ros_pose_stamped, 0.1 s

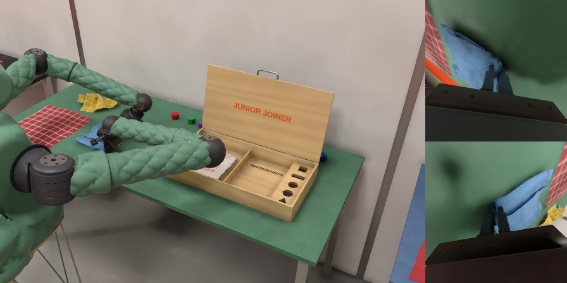R 616 106 25, 22 50 -84, -4 86 50, 9. L 736 118 25, -26 48 -84, 4 -86 -50, 10. Base. Camera -528 -1178 1172, 70 44 -56, 53 -85 0
right_pose: {position: {x: 0.6162, y: 0.1060, z: 0.0247}, orientation: {x: 0.011, y: 0.959, z: 0.261, w: 0.112}}
right_gripper: {position: 0.0093}
left_pose: {position: {x: 0.7357, y: 0.1180, z: 0.0246}, orientation: {x: -0.957, y: -0.053, z: 0.123, w: 0.255}}
left_gripper: {position: 0.0102}
base: {forward: 0.0000, left: 0.0000, turn_left: 0.000}

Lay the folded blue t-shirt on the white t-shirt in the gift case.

right_pose: {position: {x: 0.6163, y: 0.1064, z: 0.0228}, orientation: {x: 0.011, y: 0.959, z: 0.260, w: 0.113}}
right_gripper: {position: 0.0088}
left_pose: {position: {x: 0.7359, y: 0.1184, z: 0.0225}, orientation: {x: -0.958, y: -0.053, z: 0.123, w: 0.255}}
left_gripper: {position: 0.0090}
